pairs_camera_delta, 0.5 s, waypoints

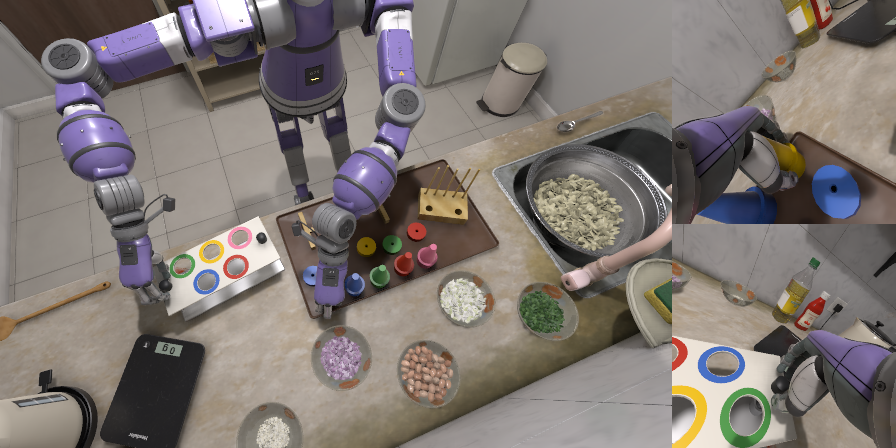R -385 135 768, 7 53 84, 3 85 -53, 32, tips 14 24 124, 25 72 126, 6 71 125, -10 41 61. L -23 176 829, 2 44 90, 8 -90 43, 33, tips 15 -22 124, 24 -70 125, 6 -70 125, -10 -43 56. Base. Camera 855, -2 -44 -90

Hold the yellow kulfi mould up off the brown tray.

R: position x=+6 y=-7 z=-12 rotation rx=+0.3 ry=-0.1 rz=+0.0 grip=+1 thumb thumb_x=+0 thumb_y=-2 thumb_z=+0 index index_x=+0 index_y=+0 index_z=+0 middle middle_x=+0 middle_y=+0 middle_z=+0 ring ring_x=+0 ring_y=-1 ring_z=+5 | L: position x=+0 y=-10 z=-15 rotation rx=+0.1 ry=+0.0 rz=+0.0 grip=-14 thumb thumb_x=+3 thumb_y=-29 thumb_z=-9 index index_x=-2 index_y=+16 index_z=-4 middle middle_x=-1 middle_y=+16 middle_z=-5 ring ring_x=+0 ring_y=+1 ring_z=+0 | base forward=+0 left=-1 turn_left=+0.0
